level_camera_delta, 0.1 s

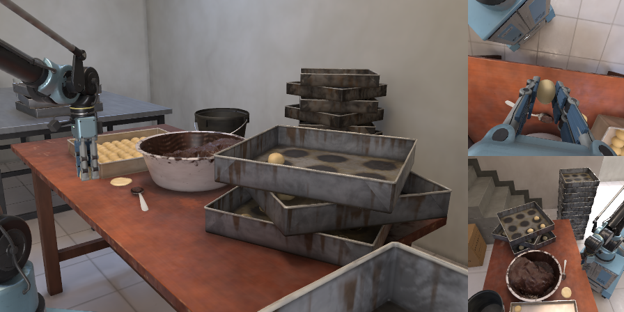R -413 370 1150, 0 100 0, -54 0 84, 33. Camera 478, 0 27 96, 100 0 0

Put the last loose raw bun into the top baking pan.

R504485500500500500499
